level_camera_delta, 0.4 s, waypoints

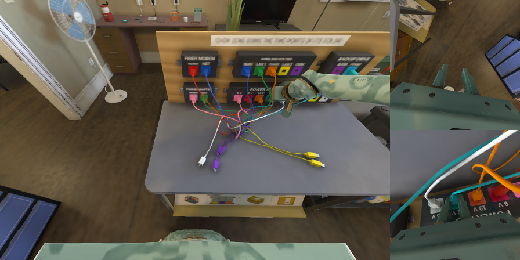R 359 402 507, 1 77 64, -100 1 1, 16. L -451 244 114, -7 98 20, -94 0 -35, 34. Base. Head 0 51. Camera 477, 0 78 63, 100 0 0

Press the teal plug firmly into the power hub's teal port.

R501501519504500500484 L500500501500500500500 B500500499 E505499
